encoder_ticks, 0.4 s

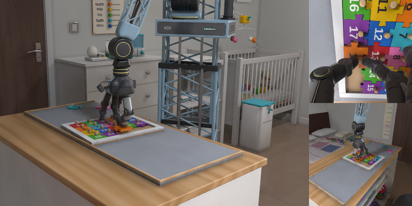R joints -7 60 -20 108 52 22 72, 655 -100 65, 0 0 -100, -58 -81 0, 6, tips 0 -16 176, 30 95 176, 0 13 178, -30 95 176. Torso joints 765. Base. Camera 1973 451 480, -93 -29 -24, -30 95 1
1969,2731,1818,3273,2639,2300,2869,6,0,-16,176,30,95,176,0,13,178,-30,95,176,765,0,0,2048

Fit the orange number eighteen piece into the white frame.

1970,2736,1821,3270,2643,2299,2871,0,0,-9,173,30,95,176,0,1,173,-30,95,176,765,0,0,2048
